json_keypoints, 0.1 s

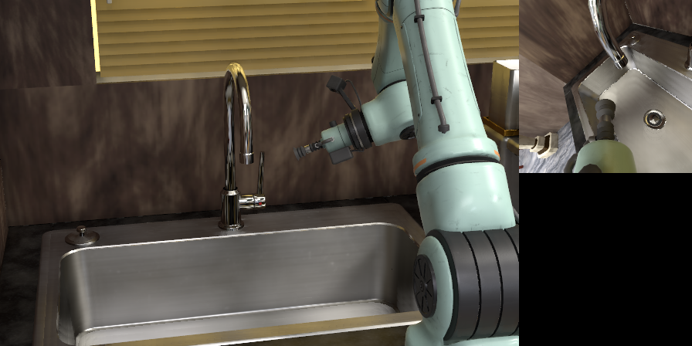R 325 -643 1116, 89 -22 -39, -36 -88 -32, 40. Camera 656 718 1595, -18 -92 -34, -98 19 -1
{"arm": {"points": [217.9, -615.9, 1162.4, 336.1, -616.5, 1125.8, 314.5, -669.0, 1106.3]}}

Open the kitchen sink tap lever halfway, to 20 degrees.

{"arm": {"points": [210.0, -640.8, 1156.5, 327.2, -656.4, 1120.4, 298.5, -703.7, 1097.3]}}
